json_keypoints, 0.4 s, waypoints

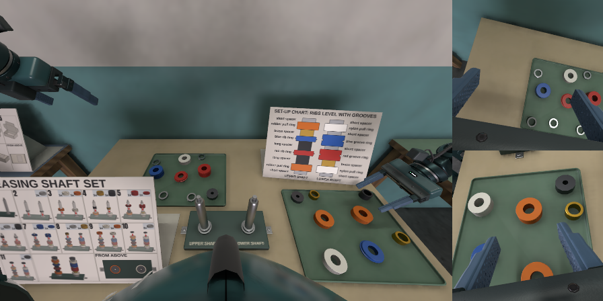R 370 -441 952, -12 72 -68, 99 16 0, 70. L 502 409 1198, 62 0 -79, 0 -100 0, 110. Base. Head 0 41. Camera 113 0 1362, 75 0 -66, 0 -100 0
{"right": {"points": [383.5, -527.8, 1034.3, 325.2, -448.4, 952.2, 414.0, -433.8, 952.6]}, "left": {"points": [427.9, 409.0, 1292.1, 501.5, 344.0, 1197.4, 501.9, 474.0, 1197.7]}, "base": [0.0, 0.0, 0.000], "head": [-0.001, 0.721]}

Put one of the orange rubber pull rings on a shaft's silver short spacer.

{"right": {"points": [384.8, -575.8, 996.0, 325.9, -497.3, 913.5, 414.6, -482.3, 913.5]}, "left": {"points": [428.0, 409.1, 1292.0, 501.6, 344.1, 1197.2, 502.0, 474.1, 1197.5]}}
